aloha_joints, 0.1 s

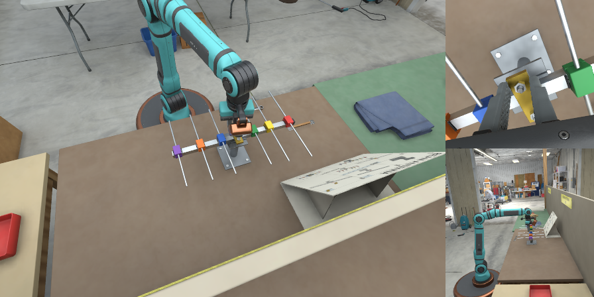R joints -9 2 92 0 86 28, 668 97 168, 0 0 -100, 32 95 0, 25. Camera 1066 -164 788, -46 25 -85, 44 90 3
[-0.158, 0.027, 1.607, 0.001, 1.502, 0.484, 0.23]

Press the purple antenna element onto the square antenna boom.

[-0.158, 0.027, 1.607, 0.001, 1.502, 0.484, 0.23]
